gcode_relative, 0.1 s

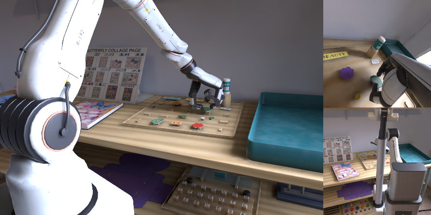R 723 55 26, 1 0 -100, 77 -64 1, 14, tips 25 40 155, 25 90 157, 9 62 93, -14 58 83, -30 58 75. Base. Camera -88 -465 353, 69 66 -31, 68 -73 -4

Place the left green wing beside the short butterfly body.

G91 G1 X-10.2 Y11.8 Z5.1 A-0.5 B0.1 C0.5 S0.0
